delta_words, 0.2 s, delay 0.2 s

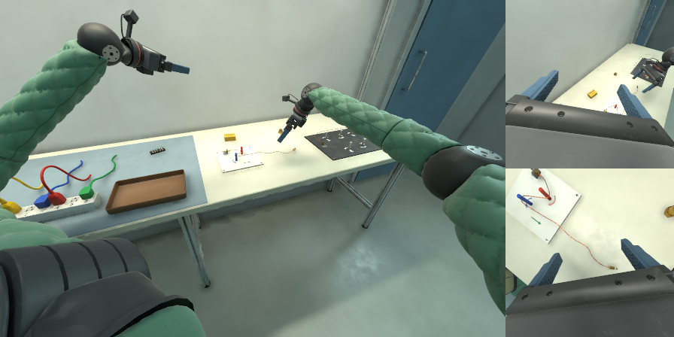R 144 396 792, -43 89 16, 36 1 93, 110. L -267 99 716, 48 31 83, 81 22 -55, 110. Camera 495, 0 60 80, 100 0 0

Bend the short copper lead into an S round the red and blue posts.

R right 2 up 49 near 20 cw 11 tipright 2 L right 0 tipaway 0
